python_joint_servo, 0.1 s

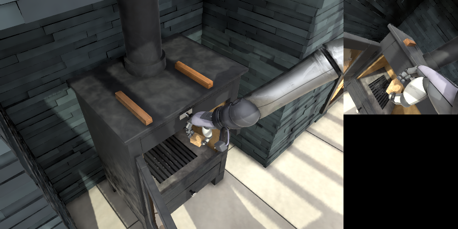R joints 144 11 33 111 73 27 -84, 535 5 668, 14 3 -99, 97 20 14, 30, tips 13 18 104, 19 60 105, 5 60 105, -9 36 46. Torso joints 424. Camera 172 376 1252, 58 -44 -69, -64 -77 -4
arm.servo_j([2.508, 0.189, 0.574, 1.929, 1.271, 0.477, -1.458])
arm.gripper.move(0.030)
arm.move_thumb(0.013, 0.018, 0.104)
arm.move_index(0.019, 0.060, 0.105)
arm.move_middle(0.005, 0.060, 0.105)
arm.move_ring(-0.009, 0.036, 0.046)
torso.move(0.424)

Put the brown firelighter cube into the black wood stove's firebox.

arm.servo_j([2.515, 0.190, 0.574, 1.928, 1.285, 0.476, -1.471])
arm.gripper.move(0.015)
arm.move_thumb(0.014, 0.031, 0.101)
arm.move_index(0.019, 0.053, 0.104)
arm.move_middle(0.005, 0.053, 0.103)
arm.move_ring(-0.008, 0.036, 0.046)
torso.move(0.399)
